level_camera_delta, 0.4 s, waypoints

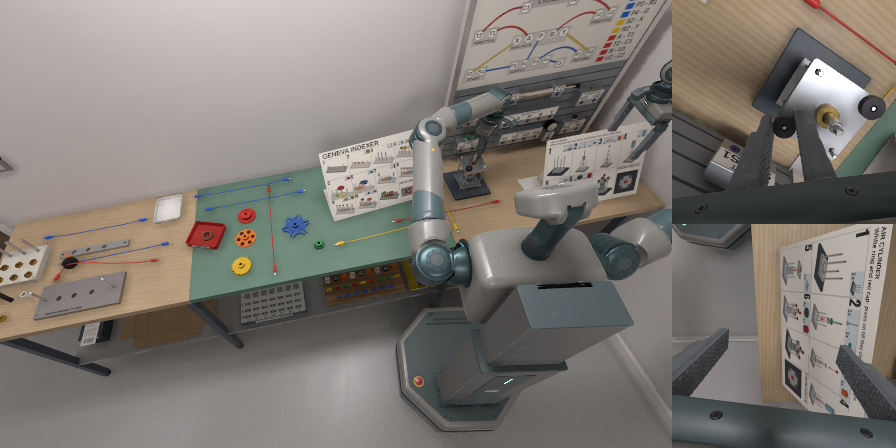R 901 846 879, 0 100 0, -2 0 100, 128. L 520 1037 1060, 0 100 -1, -63 0 -77, 25. Base. Camera 1192, -7 82 57, 100 8 0

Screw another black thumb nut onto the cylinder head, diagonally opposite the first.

R500501501 L501500503500617500475 B500500500
